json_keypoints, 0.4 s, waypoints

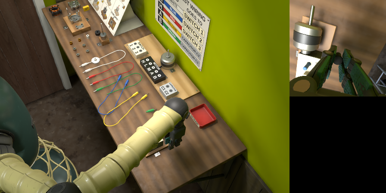R 749 -337 85, -1 0 -100, 19 -98 0, 17. Camera 473 -914 1246, 17 57 -80, 95 -31 -2
{"arm": {"points": [750.1, -337.0, 204.5, 745.5, -318.6, 84.6, 752.4, -355.1, 84.5]}}

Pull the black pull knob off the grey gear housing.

{"arm": {"points": [776.5, -366.0, 154.9, 773.7, -356.7, 34.9, 777.5, -376.5, 35.0]}}
